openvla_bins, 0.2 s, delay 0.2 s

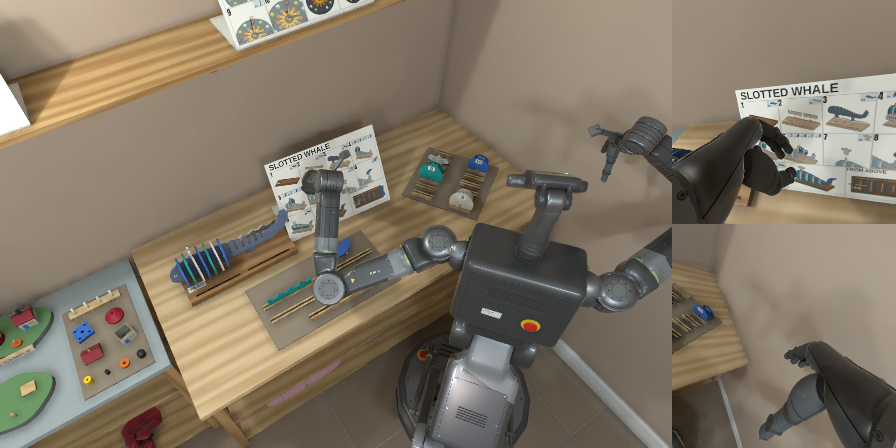R 767 -172 1313, 5 61 79, 37 -74 56, 96, tips 15 -12 123, 21 106 124, 4 106 125, -13 107 122, -28 104 102. L -43 -122 1547, 26 30 92, 80 46 -38, 19, tips 15 -30 124, 24 -64 125, 6 -64 125, -10 -40 66, -21 -39 60. Base. Camera 1360, -4 -62 -79

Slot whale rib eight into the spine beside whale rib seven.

128 128 128 128 128 128 255 128 128 128 128 128 128 128 128 128 128 128 128 128 128 128 168 107 138 129 151 157 51 128 128 128 128 128 128 128 128 128 128 128 128 128 128 128 128 128 128
